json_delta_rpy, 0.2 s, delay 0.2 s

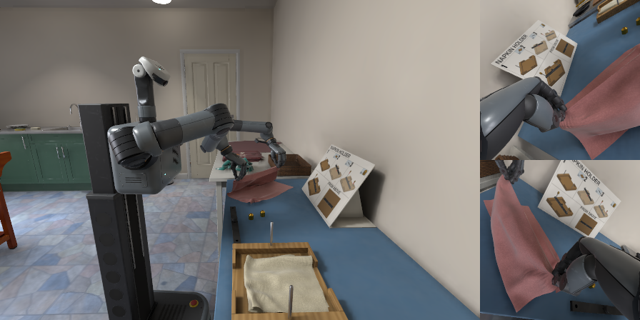R 381 258 121, -3 2 -100, 98 -18 -4, 0, tips 17 35 123, 24 48 124, 6 50 125, -13 47 121. L 601 500 118, 5 -5 -100, -68 73 -8, 0, tips 17 -47 120, 24 -58 125, 6 -56 125, -13 -51 121. Base. Camera 460 -875 502, -6 97 -25, 100 6 0

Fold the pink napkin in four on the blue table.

{"right": {"position": {"x": 18.4, "y": -16.5, "z": -16.7}, "rotation": {"roll": -3.0, "pitch": -3.3, "yaw": 0.1}}, "left": {"position": {"x": 18.4, "y": -17.0, "z": -17.0}, "rotation": {"roll": -1.8, "pitch": -2.2, "yaw": 0.0}}}
